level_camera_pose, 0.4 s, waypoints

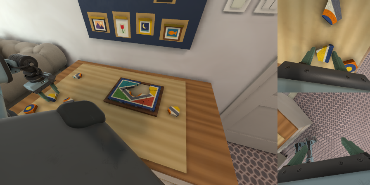R 489 144 -210, 0 100 0, 73 0 -68, 110. L -498 446 413, 0 100 0, -33 1 -94, 54. Base. Head 43 46. Camera 477, 0 71 70, 100 0 0
R622536198500600500573500432110 L376611353500600500467501406054 B500500500 E500500

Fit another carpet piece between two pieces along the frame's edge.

L376613353500600501467501406050
